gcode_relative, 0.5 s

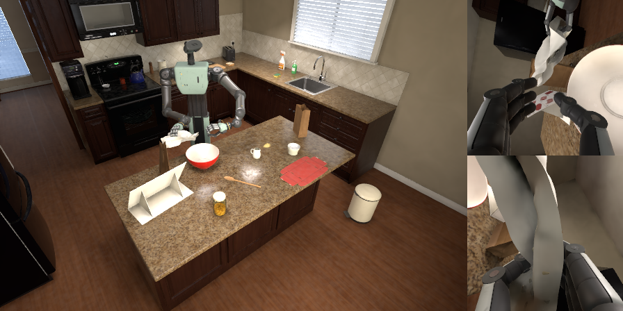R 678 -99 1151, 98 -19 -1, -4 -25 97, 1, tips 0 -20 143, 23 -3 145, 0 -1 146, -23 -3 145. L 730 189 1205, 28 -94 -21, -22 15 -96, 27, tips 0 23 145, 23 -21 147, 0 -21 146, -23 -21 146. Base. Camera 2543 367 2303, -81 1 -59, 1 100 0

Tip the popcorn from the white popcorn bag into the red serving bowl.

T1 G91 G1 X0.0 Y0.0 Z0.0 A0.0 B0.0 C0.0 S0.0
T2 G91 G1 X0.0 Y0.0 Z0.0 A0.0 B0.0 C0.0 S27.0
